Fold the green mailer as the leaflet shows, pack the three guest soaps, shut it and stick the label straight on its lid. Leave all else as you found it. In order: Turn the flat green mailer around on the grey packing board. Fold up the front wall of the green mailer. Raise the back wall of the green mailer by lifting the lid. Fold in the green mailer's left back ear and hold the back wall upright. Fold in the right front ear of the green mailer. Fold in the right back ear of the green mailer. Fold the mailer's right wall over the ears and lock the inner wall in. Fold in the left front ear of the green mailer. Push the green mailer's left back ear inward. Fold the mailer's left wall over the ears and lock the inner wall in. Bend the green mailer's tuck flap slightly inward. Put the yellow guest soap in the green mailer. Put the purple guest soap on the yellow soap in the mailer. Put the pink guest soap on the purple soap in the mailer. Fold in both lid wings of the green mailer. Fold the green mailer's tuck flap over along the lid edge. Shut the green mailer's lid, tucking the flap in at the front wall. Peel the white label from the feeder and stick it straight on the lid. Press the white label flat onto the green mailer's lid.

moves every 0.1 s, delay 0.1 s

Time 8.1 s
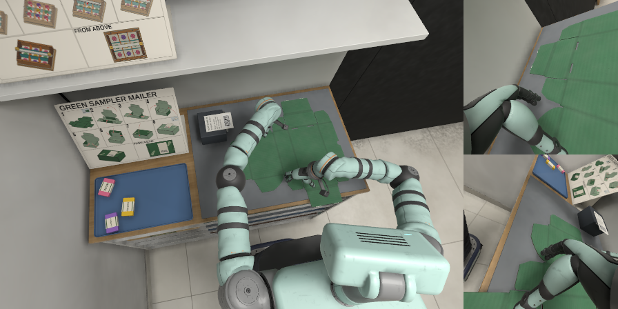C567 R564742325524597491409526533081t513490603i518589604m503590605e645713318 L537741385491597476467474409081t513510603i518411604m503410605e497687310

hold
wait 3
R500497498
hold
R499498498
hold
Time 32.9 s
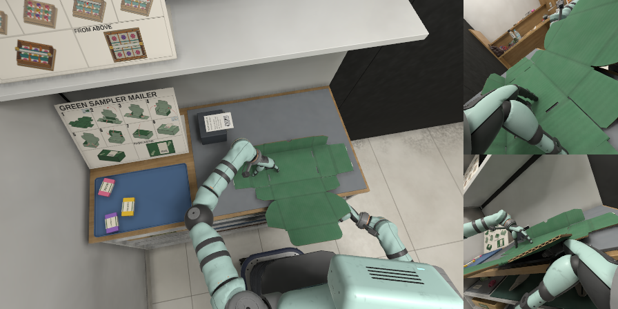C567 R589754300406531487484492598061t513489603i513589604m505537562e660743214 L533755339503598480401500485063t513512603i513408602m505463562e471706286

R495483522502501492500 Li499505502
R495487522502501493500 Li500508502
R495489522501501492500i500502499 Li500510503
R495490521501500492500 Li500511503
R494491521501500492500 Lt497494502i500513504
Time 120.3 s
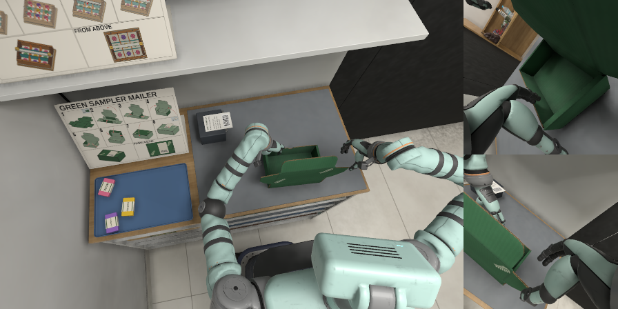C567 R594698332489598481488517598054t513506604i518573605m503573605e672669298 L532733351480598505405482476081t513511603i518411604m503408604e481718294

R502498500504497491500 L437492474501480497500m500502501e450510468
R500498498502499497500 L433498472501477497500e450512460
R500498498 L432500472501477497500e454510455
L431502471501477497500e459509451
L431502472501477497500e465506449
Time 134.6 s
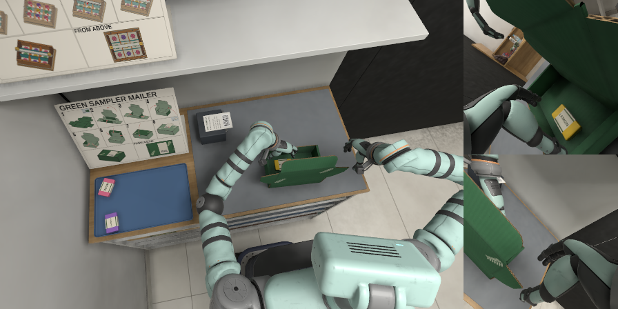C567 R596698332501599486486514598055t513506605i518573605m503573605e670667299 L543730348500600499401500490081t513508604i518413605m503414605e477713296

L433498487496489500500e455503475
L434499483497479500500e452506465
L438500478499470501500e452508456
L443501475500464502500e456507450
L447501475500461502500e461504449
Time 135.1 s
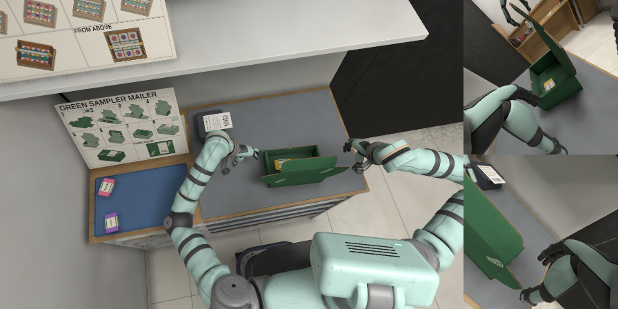C567 R596698332501599486486514598055t513506605i518573605m503573605e670667299 L508729341502600495408499461081t513508604i518413605m503414605e452715280

L450501476500461502500e467500450
L452501476501461501500e473498452
L452500476501461501500e477494453
L452501476500461502500e480490456
L453501476500461502500e484487460
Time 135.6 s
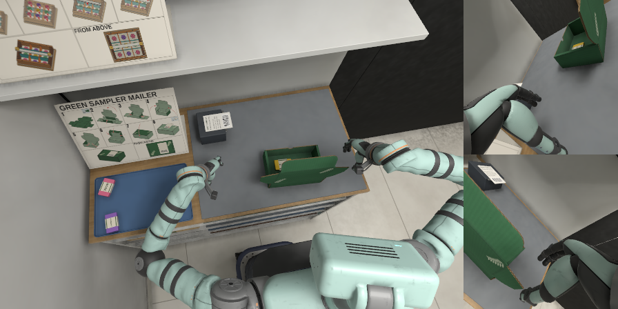C567 R596698332501599486486514598055t513506605i518573605m503573605e670668299 L479730329503600498460499408081t513508604i518413605m503414605e433715252

L453501476500460502500e487486463
L452500476500460502500e490485468
L452500476500461502500e492484472
L452501476500461501500e493483476
L451501476499460500500e494481481
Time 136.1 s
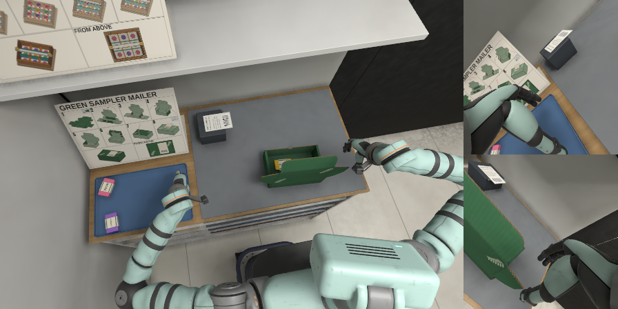C567 R596698332501599486486514598055t513506605i518573605m503573605e670668299 L453730317501600500534500406081t513508604i518413605m503414605e425707232

L451501476499460501500e495480487
L451501476499460501500e495479489
L451501475499460500500e496479493
L451500475499460501500e496478496
L451501476499460501500e497480501
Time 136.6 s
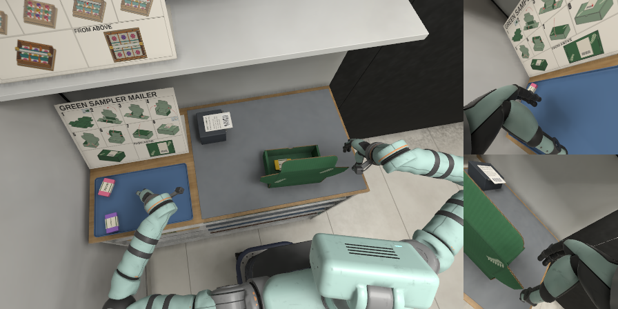C567 R596698332501599486486514598055t513506605i518573605m503573605e670668299 L425731305501600501589499455081t513508604i518413605m503414605e422696223

L450503476499461501500e498484504
L448504477499465501500
L450509480499474500500
L455514485499484500500
L458517490500492500500
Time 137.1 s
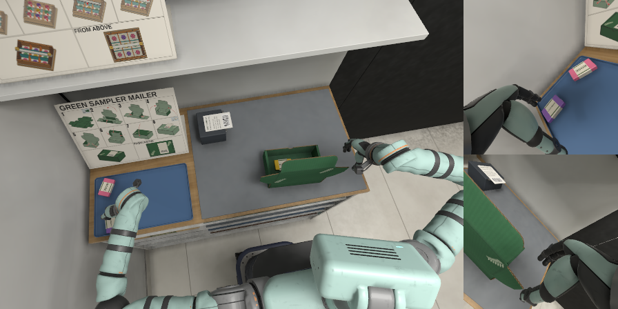C567 R596698332501599486486514598055t513506605i518573605m503573605e670667299 L397734294501600501598499518081t513508604i518413605m503414605e421689223

L463517493e503523503
L479511495
L494504497
hold
hold
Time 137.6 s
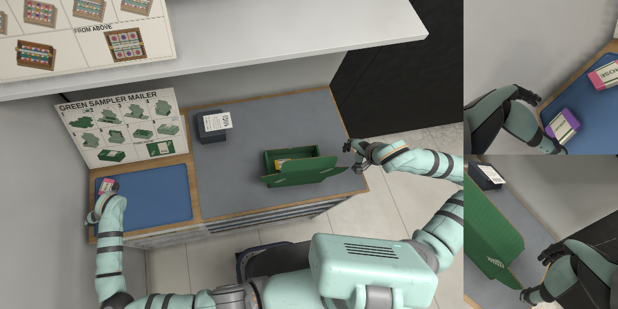C567 R596698332501599486486514598055t513506605i518573605m503573605e670668299 L382741292501600501597499525081t513508604i518413605m503414605e422696224

hold
hold
hold
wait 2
L502508497t500492500i500505500m500506500
L501517495t500487500i500511500m500512500
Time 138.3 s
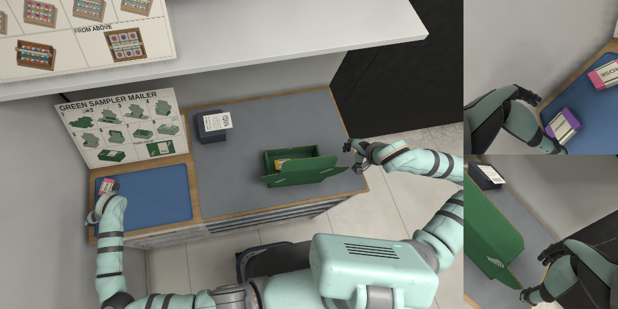C567 R596698332501599486486514598055t513506605i518573605m503573605e670668299 L382741292501600501597499525081t513508604i518413605m503414605e422696224

L500519495500499500500t500494500i500511500m500507500
L501517497t500494500i500504500m500505500
L501515498m500501500
L501512499t500492500i500502500m500503500
L501511499t500498500i500501500m500501500
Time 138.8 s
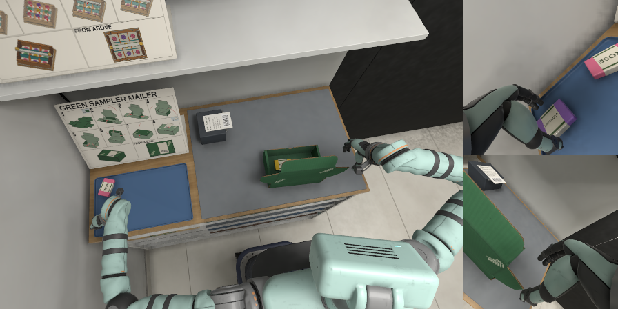C567 R596698332501599486486514598055t513506605i518573605m503573605e670668299 L382751290501600500597499526061t513497604i518424605m504424605e423701223

L501510499500500501500t500501500i500502500m500502500
L501506499m500501500
hold
hold
Lt500497500i500502500m500503500
Lt500494500i500504500m500505500
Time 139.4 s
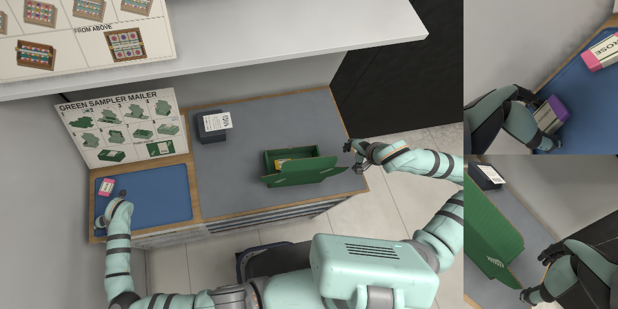C567 R596698332501599486486514598055t513506605i518573605m503573605e670668299 L382756290500600500597500526057t513496604i518426605m504426605e424704224

Li500504500
Lt500495500i500505500m500505500
Lt500495500i500505500m500505500
Li500505500m500505500
Lt500496500i500505500m500505500
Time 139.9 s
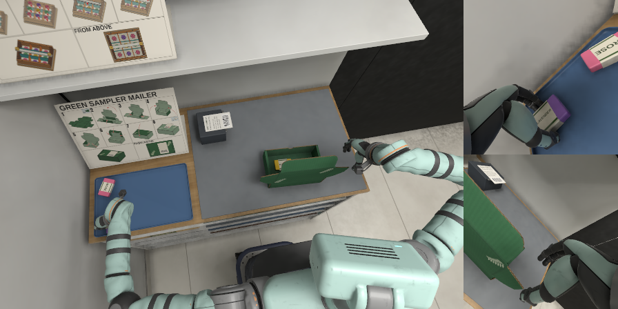C567 R596698332501599486486514598055t513506605i518573605m503573605e670668299 L382756290500600500596500526046t513489604i518430605m504431605e424703224

Lt500501500i500505500m500499500
Li500505500m500499500
Li500505500
Li500505500
Li500505500
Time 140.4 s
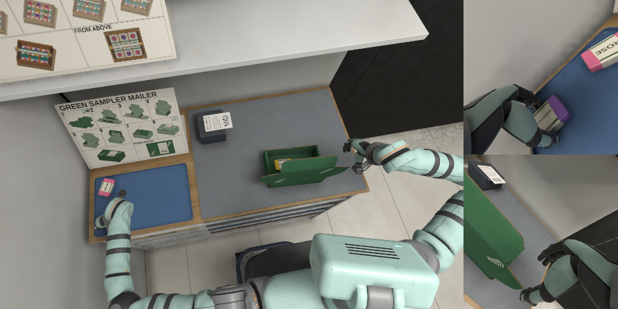C567 R596698332501599486486514598055t513506605i518573605m503573605e670668299 L382756290500600500596500526044t513490604i518433606m504432605e424703224

Li500501500
Lt500494500i500503499m500502500
Lt500489499i500507499m500503500
Lt500487498i500509498m500504499
Li500509499
Lt501488498i500510499m500505499
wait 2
L501484499
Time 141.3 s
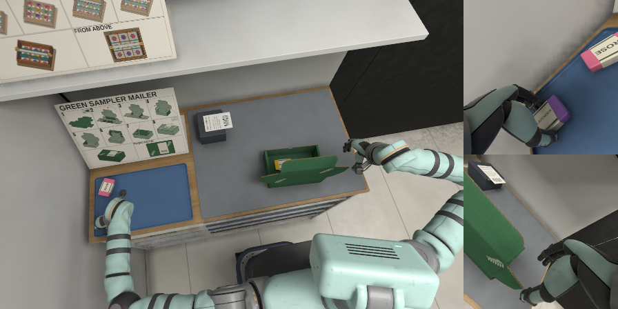C567 R596698332501599486486514598055t513506605i518573605m503573605e670668299 L382756290500600500596500526041t513487604i518434605m504434605e424703224

L503470500500502500500
L512463505500509500500
L523464510500518500500
L536474516500528500500
L546485521500536499500
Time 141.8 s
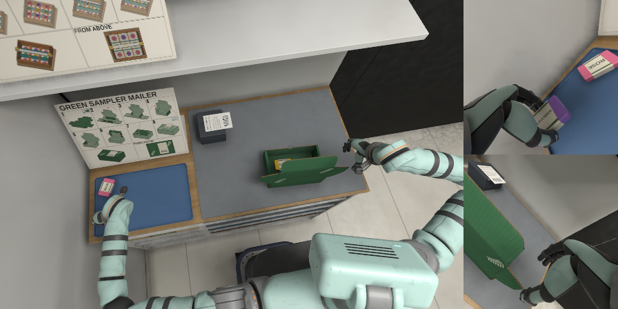C567 R596698332501599486486514598055t513506605i518573605m503573605e670668299 L387742293500600500599500512041t513487604i518435605m504434605e422695221

L550490523500540499500e502505492
L551492524500541500500e503511495
L551493524500541500500
L551492524500541499500
L552492524500541499500
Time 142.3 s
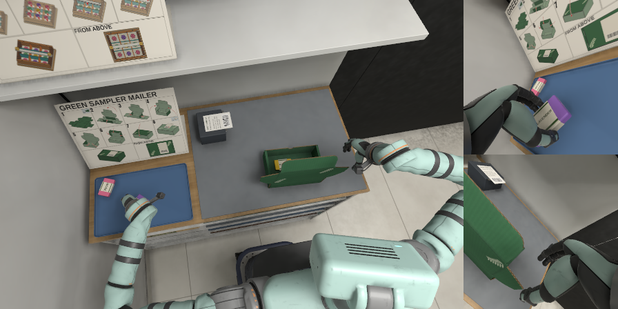C567 R596698332501599486486514598055t513506605i518573605m503573605e670667299 L414737305499600499582500443041t513487604i518435605m504434605e423697217

L551492524501541499500
L551492524501541499500e500511517
L551492524500541499500e500512523
L551493524500541498500t502487499e501511530
L551492524500541497500e503511536
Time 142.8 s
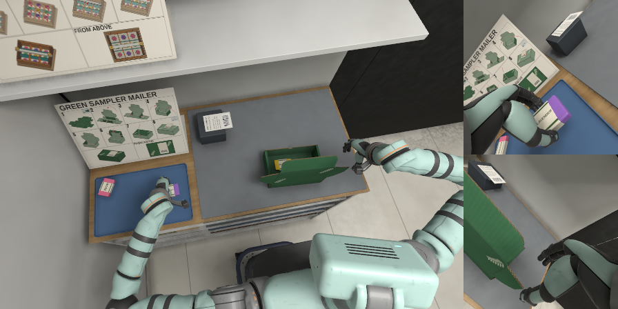C567 R596698332501599486486514598055t513506605i518573605m503573605e670668299 L442734317499600499518499402041t513487604i518435605m504434605e423701225

L551492524500541497500e506513543
L551491525499541498500e510514550
L552492525499541498500
L552492525500541497500
L552492524500541497500
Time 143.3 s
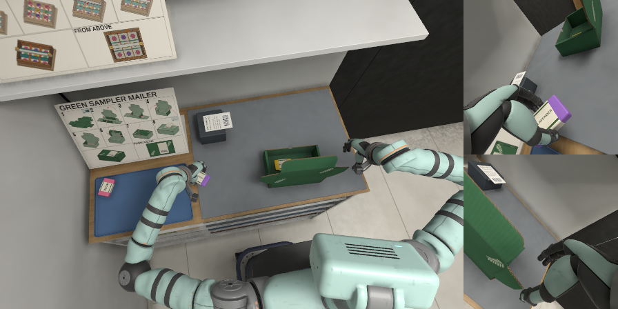C567 R596698332501599486486514598055t513506605i518573605m503573605e670667299 L470730330501600496444497417041t513488605i518435605m504434605e428707249

L554491524499540498500e532504562
L558492523499537498500
L561494521500533498500
L562496517500525499500
L562498513501515499500
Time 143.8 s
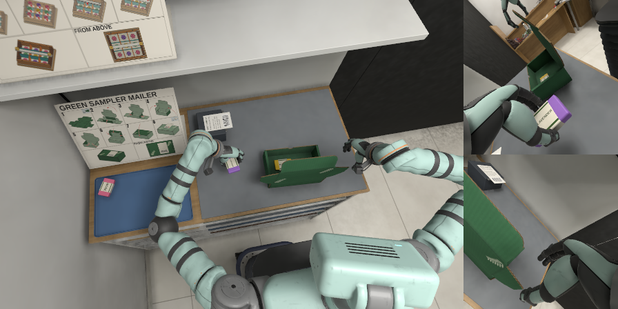C567 R596698332501599486486514598055t513506605i518573605m503573605e670667299 L501728342501600493403499476041t513488605i518435605m504434605e447707281

L562500508501507499500
L560501506e540505523
L560502506e542505520
L558504505e542504517
L548513504
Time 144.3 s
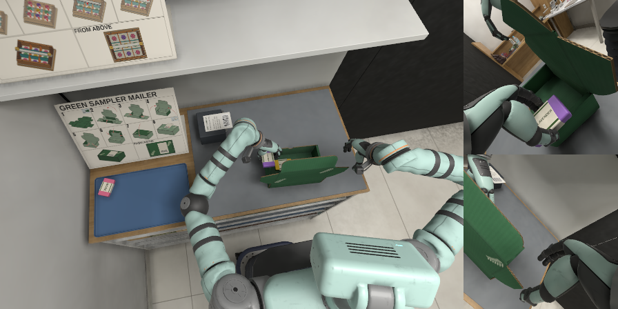C567 R596698332501599486486514598055t513506605i518573605m503573605e670667299 L536729347500600492400500491041t513488605i518435605m504434605e470707296

L535523503
L518531502
L504535500
L499528499503499500500
L498519499504499500500
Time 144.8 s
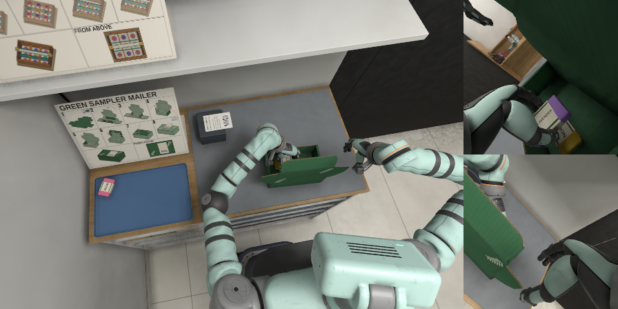C567 R596698332501599486486514598055t513506605i518573605m503573605e670667299 L553742348500600492400500491041t513488605i518435605m504434605e483714297

L499514498505500500500
L500510498505500501500
L500505499
L499501499
hold
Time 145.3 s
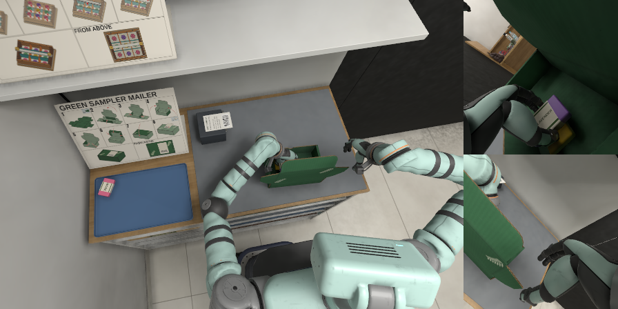C567 R596698332501599486486514598055t513506605i518573605m503573605e670667299 L553750348499600500400499490041t513488605i518435605m504434605e483719294

hold
Lt500490499i499507499m500503500
Lt500497500i500502500m500501500
Lt500501500i500499500m500499500
Lt500501500i500499500
Lt500502500i500498500m500498500
Lt500502500i500497500m500497500
Lt500506500i500493500m500494500
Li500491500m500493500
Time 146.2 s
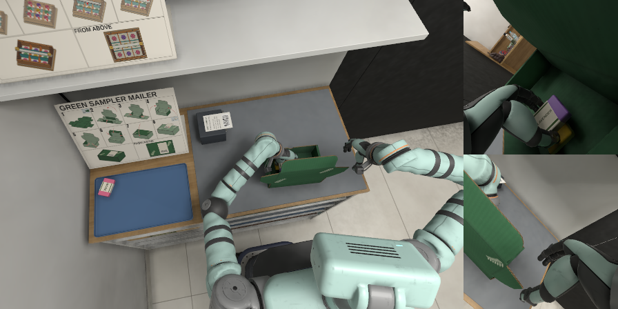C567 R596698332501599486486514598055t513506605i518573605m503573605e670667299 L552750348500600499400500490045t513490605i518433605m503432605e483719294

Li500491499
Li500495499m500496500
Li499500500m500497501
L499498498i500502501m500497501
L499494499m500501500
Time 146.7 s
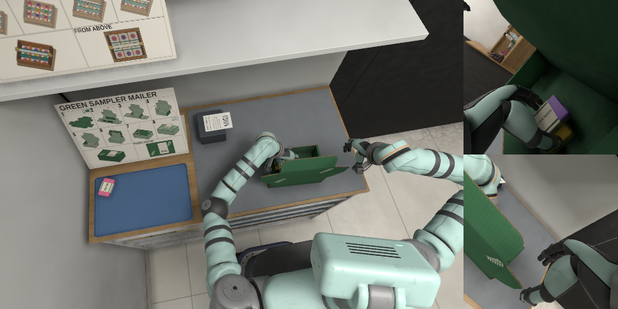C567 R596698332501599486486514598055t513506605i518573605m503573605e670667299 L552751348500600500400500490059t513495605i518423605m503425605e483719294

L499478499i500502500
L499461499
L494454500
L486456499
L465471496498500499500
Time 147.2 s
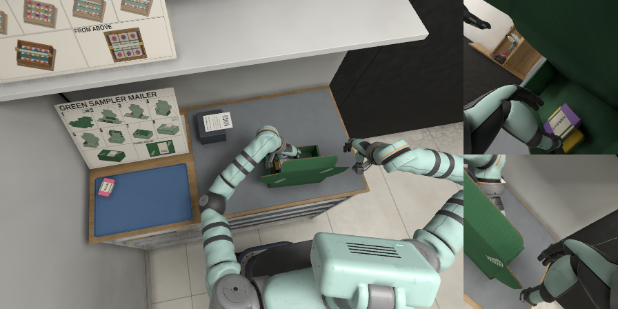C567 R596698332501599486486514598055t513506605i518573605m503573605e670667299 L551737348499600500400499490058t513496605i518426605m503425605e481712297

L443487494496499499500
L433495492496496499500e459501481
L431498491497492500500e458503476
L430499490498483501500e455502468
L429500489499473501500e453502460
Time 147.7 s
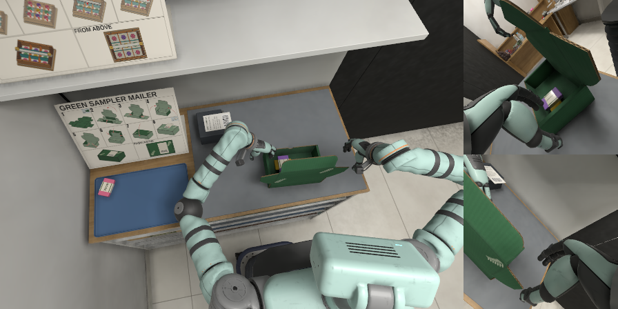C567 R596698332501599486486514598055t513506605i518573605m503573605e670667299 L523729346501600495401500484058t513496605i518426605m503425605e460709290

L431501487500466501500e455501454
L434501487500462501500e461500453
L436500488501460502500e468496454
L437501489501460502500e473493455
L438501488501460502500e477489458
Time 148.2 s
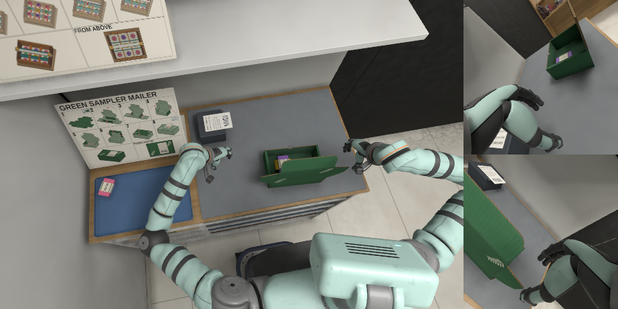C567 R596698332501599486486514598055t513506605i518573605m503573605e670667299 L485729341502600497432499427058t513496605i518426605m503425605e436709266

L438501488501460502500e482489462
L437501489501460502500e486488467
L437501489500460502500e490488474
L437500489500460501500e493489481
L437500489500460501500
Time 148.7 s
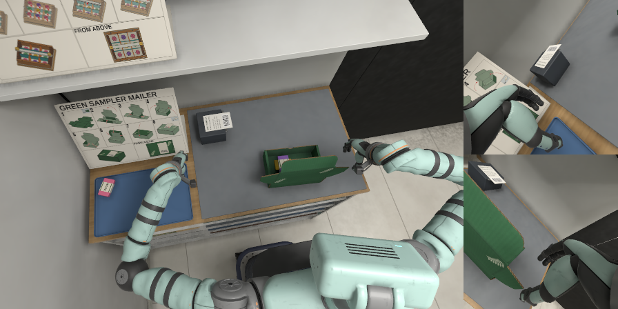C567 R596698332501599486486514598055t513506605i518573605m503573605e670668299 L450730337501600500502500400058t513496605i518426605m503425605e426702245

L437501488500459501500
L437501488500459501500
L437501489499459501500
L438501489499460501500
L438503489499462501500
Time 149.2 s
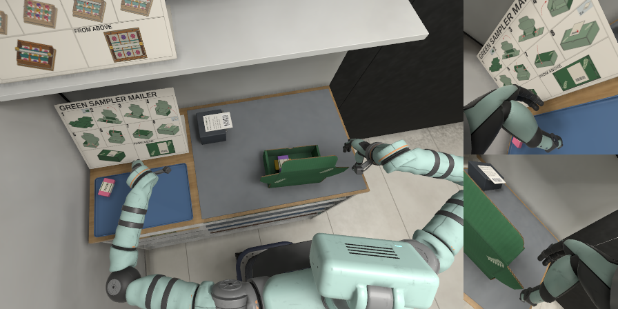C567 R596698332501599486486514598055t513506605i518573605m503573605e670668299 L414731332501600500572499430058t513496605i518426605m503425605e423696241

L439505489499466501500
L445509490500475501500
L453514492500485501500
L458517493
L464517494499499501500
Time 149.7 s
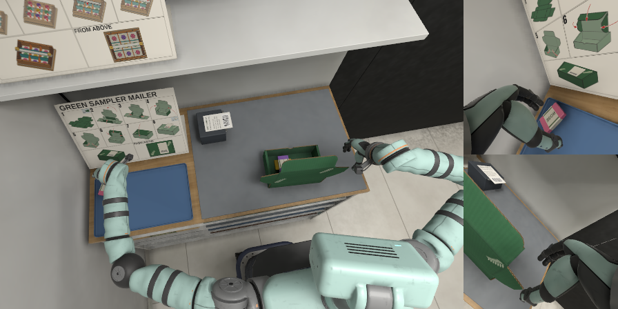C567 R596698332501599486486514598055t513506605i518573605m503573605e670668299 L382736328501600501597499477058t513496605i518426605m503425605e425697250

L480511496
L495504499
hold
hold
L502499499500500500500
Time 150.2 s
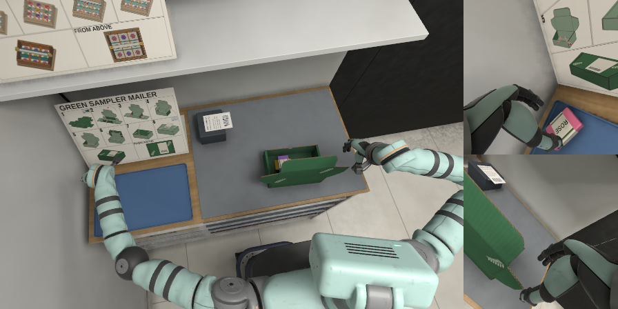C567 R596698332501599486486514598055t513506605i518573605m503573605e670667299 L371741327500600500598500478058t513496605i518426605m503425605e427698253

hold
L501504499
L501513498
L501518497
L501518497
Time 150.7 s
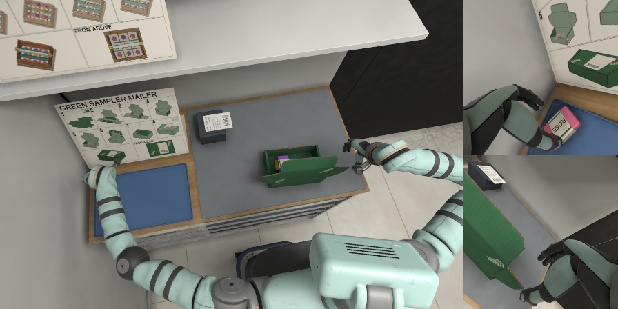C567 R596698332501599486486514598055t513506605i518573605m503573605e670667299 L371744326500600500598500478058t513496605i518426605m503425605e427700253

L501516497
L501513498
L501511499
L502511499
L502508499
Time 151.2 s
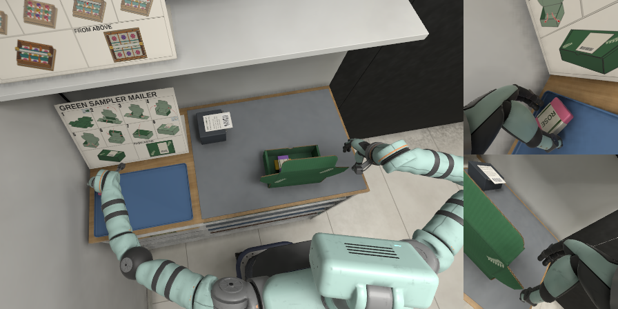C567 R596698332501599486486514598055t513506605i518573605m503573605e670667299 L371753326500600500598500478058t513496605i518426605m503425605e429703254

hold
hold
Lt499499500i500503500m500503500
Lt499497500i500505500m500505500
Li500505500
Lt500497500i500505500m500505500
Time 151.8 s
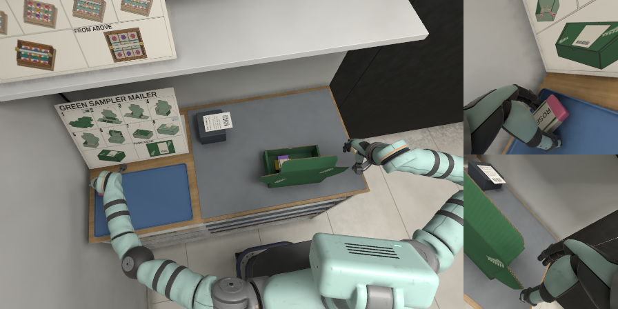C567 R596698332501599486486514598055t513506605i518573605m503573605e670667299 L372756326500600500598500478053t512494605i518430605m503428605e429704254

Lt500497500i500505500m500505500
Li500505500m500505500
Lt500497500i500505500m500505500
Lt500497500i500505500m500505500
Lt500496500i500505500m500505500
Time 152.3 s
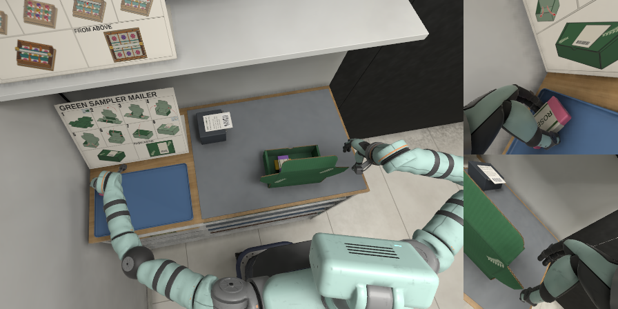C567 R596698332501599486486514598055t513506605i518573605m503573605e670667299 L372756326500600500598500478044t513491605i518435605m503434605e429704254

Lt500501500i500501500m499500500
L501499499t500496499i500503499m500501499
Lt501490499i500505499m500502499
Lt501486499i500508499m501503500
Lt501488499m500503500
Lt500487498i500510498m500506499
hold
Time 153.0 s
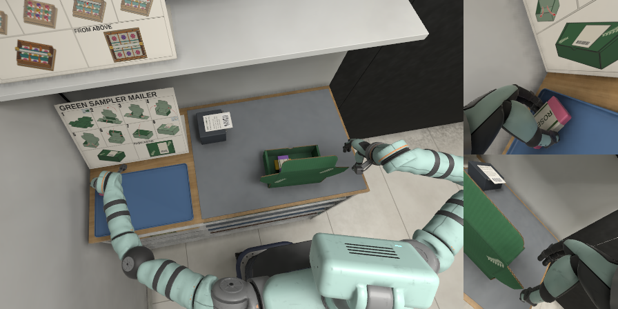C567 R596698332501599486486514598055t513506605i518573605m503573605e670667299 L372756326500600500598500478041t513489605i518436605m503435605e429704254

hold
L501485499i499509499
L503470499500501500500
L511463501500507500500
L523464503500514500500
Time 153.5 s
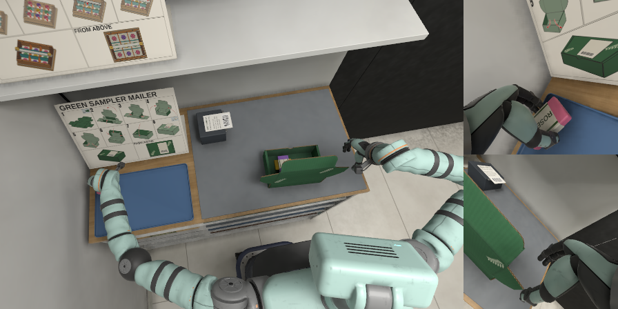C567 R596698332501599486486514598055t513506605i518573605m503573605e670667299 L372748326500600500597500476040t512490604i517437605m503436605e428702253

L541473506500525500500
L556484508500534499500
L563490509500538499500
L564491510500539499500
L564491510500540499500
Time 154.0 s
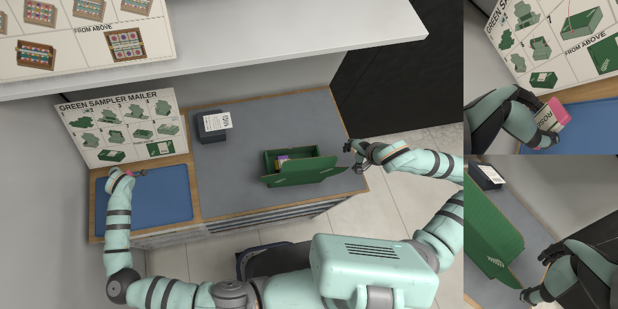C567 R596698332501599486486514598055t513506605i518573605m503573605e670667299 L399738329499600500570500428040t512490604i517437605m503437605e423697239

L563491510500540499500
L563492510500540499500
L564492510500540498500
L564491510500539498500
L564491511499539498500
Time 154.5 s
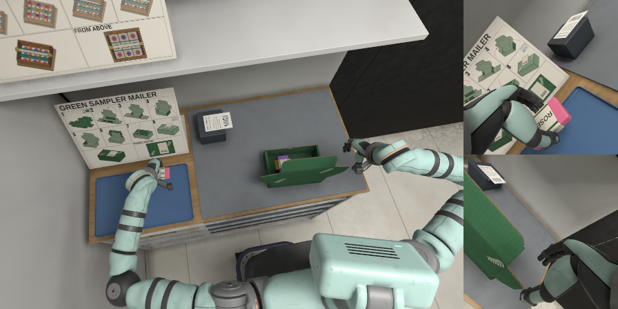C567 R596698332501599486486514598055t513506605i518573605m503573605e670668299 L433734334500600499502499400040t512490604i517437605m503437605e423698238

L564491511499540498500
L563491511499540497500
L563491511499540497500
L564491510499540497500e520512547
L565491510499539497500e526510551
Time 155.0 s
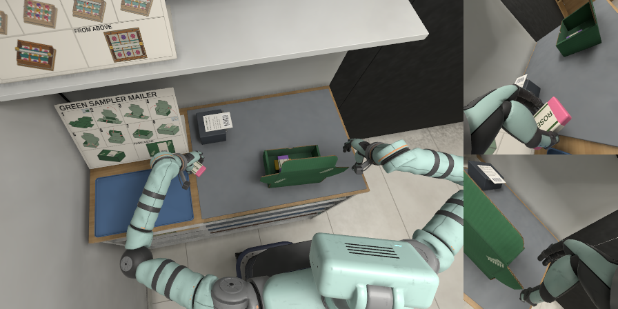C567 R596698332501599486486514598055t513506605i518573605m503573605e670667299 L468730339501600496433498426040t512490604i517437605m503437605e428702254

L565491511499538498500e530504553
L565492510499535498500e534501552
L565494509499530498500e538500548
L563496508499521499500e538500540
L562498507500513499500
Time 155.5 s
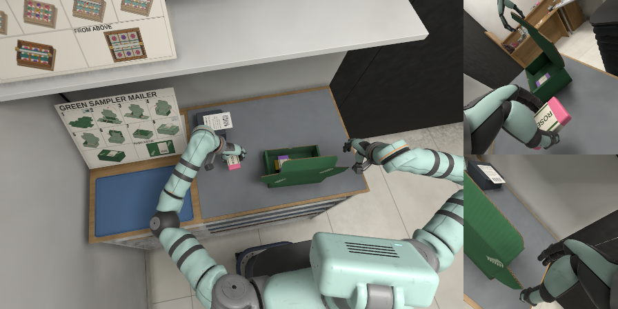C567 R596698333501599486486514598055t513506605i518573605m503573605e670667299 L504727344501600493402499481040t512490604i517437605m503437605e446705281

L559500506500506499500
L558500505501502500500
L558501505
L557503506
L551509505500499499500
